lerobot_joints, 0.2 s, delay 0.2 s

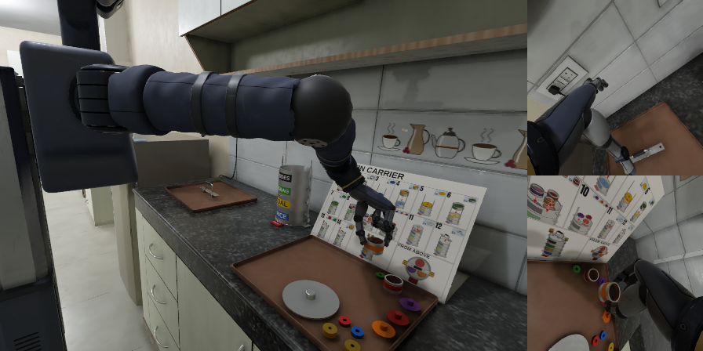R joints 90 57 -110 91 48 -83 81, 558 -454 136, -23 -25 -94, 73 -68 1, 22, tips 15 21 124, 15 72 125, 6 44 63, -10 42 56, -22 42 51. L joints 75 70 -61 107 63 -66 36, 589 355 317, 17 0 -98, -98 3 -17, 96, tips 15 37 106, 21 -130 107, 4 -131 108, -13 -131 105, -30 -124 84. Torso joints 796. Base. Camera -26 -742 426, 61 76 -23, 78 -62 4
{"right_j1.pos": 89.9, "right_j2.pos": 57.1, "right_j3.pos": -109.8, "right_j4.pos": 91.4, "right_j5.pos": 48.4, "right_j6.pos": -82.6, "right_j7.pos": 80.7, "right_grip.pos": 23, "right_thumb_x.pos": 15.1, "right_thumb_y.pos": 21.3, "right_thumb_z.pos": 124.4, "right_index_x.pos": 15.0, "right_index_y.pos": 72.5, "right_index_z.pos": 125.5, "right_middle_x.pos": 6.4, "right_middle_y.pos": 44.3, "right_middle_z.pos": 62.9, "right_ring_x.pos": -10.4, "right_ring_y.pos": 42.4, "right_ring_z.pos": 56.0, "right_little_x.pos": -21.9, "right_little_y.pos": 41.5, "right_little_z.pos": 51.0, "left_j1.pos": 74.6, "left_j2.pos": 70.2, "left_j3.pos": -61.4, "left_j4.pos": 106.6, "left_j5.pos": 62.7, "left_j6.pos": -65.6, "left_j7.pos": 35.8, "left_grip.pos": 100, "left_thumb_x.pos": 15.2, "left_thumb_y.pos": 36.7, "left_thumb_z.pos": 106.3, "left_index_x.pos": 20.7, "left_index_y.pos": -130.0, "left_index_z.pos": 106.7, "left_middle_x.pos": 3.8, "left_middle_y.pos": -130.7, "left_middle_z.pos": 107.8, "left_ring_x.pos": -12.5, "left_ring_y.pos": -130.9, "left_ring_z.pos": 104.5, "left_little_x.pos": -30.5, "left_little_y.pos": -124.5, "left_little_z.pos": 84.1, "t1.pos": 795.7, "forward.pos": 0.0, "left.pos": 0.0, "turn_left.pos": 0.0}

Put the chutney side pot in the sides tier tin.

{"right_j1.pos": 95.0, "right_j2.pos": 49.1, "right_j3.pos": -105.3, "right_j4.pos": 92.6, "right_j5.pos": 53.5, "right_j6.pos": -92.1, "right_j7.pos": 78.8, "right_grip.pos": 7, "right_thumb_x.pos": 15.1, "right_thumb_y.pos": 30.3, "right_thumb_z.pos": 123.4, "right_index_x.pos": 15.9, "right_index_y.pos": 63.9, "right_index_z.pos": 124.1, "right_middle_x.pos": 6.5, "right_middle_y.pos": 44.5, "right_middle_z.pos": 62.7, "right_ring_x.pos": -10.8, "right_ring_y.pos": 42.6, "right_ring_z.pos": 55.6, "right_little_x.pos": -21.2, "right_little_y.pos": 40.9, "right_little_z.pos": 50.9, "left_j1.pos": 74.7, "left_j2.pos": 70.1, "left_j3.pos": -61.3, "left_j4.pos": 106.5, "left_j5.pos": 62.8, "left_j6.pos": -65.7, "left_j7.pos": 35.7, "left_grip.pos": 100, "left_thumb_x.pos": 14.7, "left_thumb_y.pos": 36.9, "left_thumb_z.pos": 105.6, "left_index_x.pos": 20.6, "left_index_y.pos": -130.0, "left_index_z.pos": 106.6, "left_middle_x.pos": 3.8, "left_middle_y.pos": -130.8, "left_middle_z.pos": 107.8, "left_ring_x.pos": -12.6, "left_ring_y.pos": -131.1, "left_ring_z.pos": 104.4, "left_little_x.pos": -30.2, "left_little_y.pos": -124.7, "left_little_z.pos": 83.6, "t1.pos": 795.1, "forward.pos": 0.0, "left.pos": 0.0, "turn_left.pos": 0.0}
